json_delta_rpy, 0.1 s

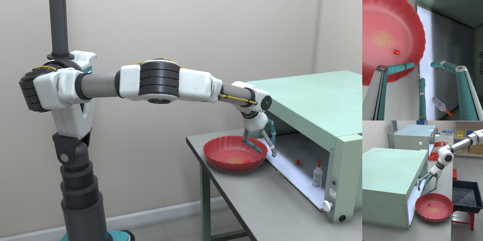R 722 130 85, 33 42 -85, 94 -11 31, 51, tips 0 -32 200, 28 16 199, -27 16 200. Camera 676 -1101 685, -21 91 -37, 98 21 -4

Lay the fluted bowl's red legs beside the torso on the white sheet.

{"arm": {"position": {"x": -8.8, "y": 3.9, "z": -1.5}, "rotation": {"roll": -3.2, "pitch": 1.1, "yaw": 1.2}, "grip": 0.30}}
